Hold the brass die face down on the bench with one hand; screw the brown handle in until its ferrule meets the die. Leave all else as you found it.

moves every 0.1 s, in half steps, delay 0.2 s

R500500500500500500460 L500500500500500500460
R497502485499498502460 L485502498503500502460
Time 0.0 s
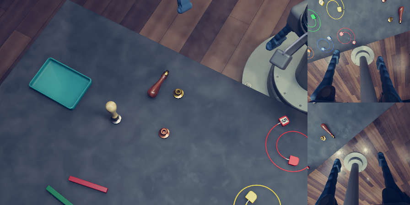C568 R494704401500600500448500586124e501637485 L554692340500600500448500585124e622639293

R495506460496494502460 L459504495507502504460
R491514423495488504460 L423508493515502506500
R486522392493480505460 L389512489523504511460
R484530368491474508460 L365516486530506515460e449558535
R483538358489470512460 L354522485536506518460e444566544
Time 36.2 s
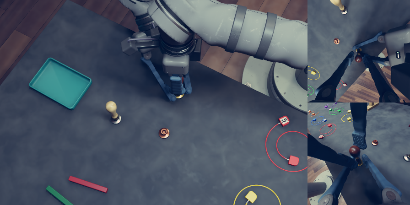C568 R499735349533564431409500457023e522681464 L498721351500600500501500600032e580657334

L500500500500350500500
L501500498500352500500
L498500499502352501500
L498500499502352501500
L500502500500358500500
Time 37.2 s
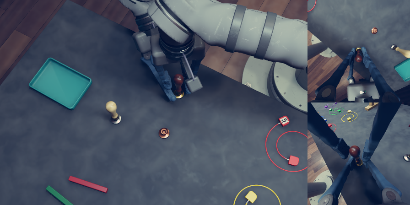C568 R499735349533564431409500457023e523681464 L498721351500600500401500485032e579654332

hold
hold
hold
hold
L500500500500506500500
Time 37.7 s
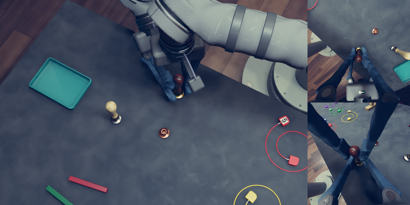C568 R499735349533564431409500457023e522681464 L498721351500600500402500483021e579654332

L500500500500544500500
L500500500500586500500
L500500500500622500500
L500500500500640500500
L500500500500646500500
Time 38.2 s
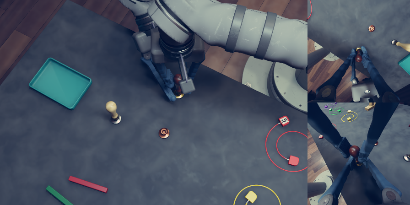C568 R499735349533564431409500458023e522681464 L498721351500600500400500508020e579655332

L500500500500648500500
L498500499500648500500
L498500499501648498500
L500500500501648498500
L500500500500648500500
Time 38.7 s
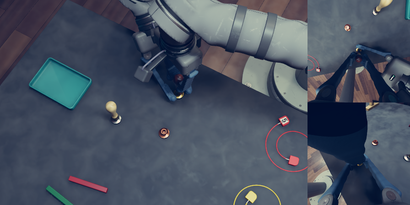C568 R499735349533564431409500458023e522681464 L498721351500600500450500587020e580657333

L499500502502650501500
L499500502502650501500
L499500502500650500500
L499500502500648500500
L499500502500648500500
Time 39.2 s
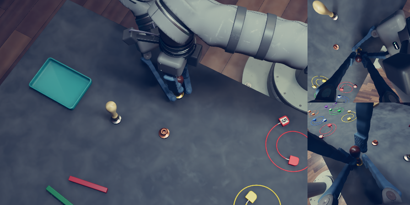C568 R499735349533564431409500458023e523681464 L498721351500600500546500589020e580658334

L500500500500648500500
L500500500500650500500
L500500500500650500500
L500500500500650500500
L500500500500648500500
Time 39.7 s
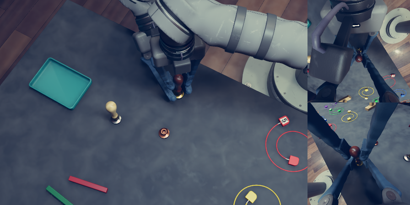C568 R499735349532564431409500457023e523681464 L498721351500600500600500510020e580660335

L500500500500648500500
L500500500500648500500
L500500500500648500500
L500500500500648500500
L500500500500650500500
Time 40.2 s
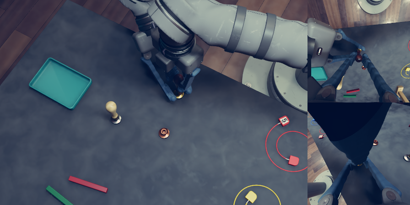C568 R499735349532564431409500457023e523681464 L498721351500600500563500422020e580661336

L500500500500650500500
L500500500501650498500
L500500500501642498500
L500500500501604498500
L500500500500562500500
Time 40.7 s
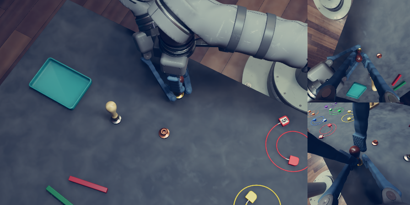C568 R499735349533564431409500458023e522681464 L498721351500600500469500405020e580662337

hold
hold
hold
hold
L500500500502500501512
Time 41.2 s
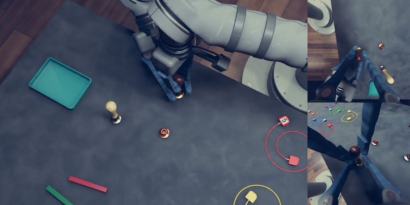C568 R499735349533564431409500458023e522681464 L498721351500600500437500423020e580662337

hold
hold
hold
hold
hold
L500500500501492498500
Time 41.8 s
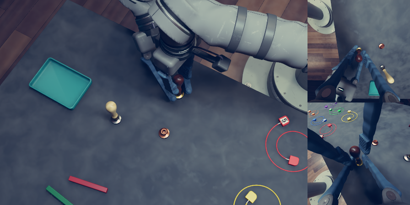C568 R499735349533564431409500458023e522681464 L498721351499600500437500423032e580662337

L500500500501456498500
L500500500500412500500
L500500500498378499500
L500500500498360499500
L500500500500354500500
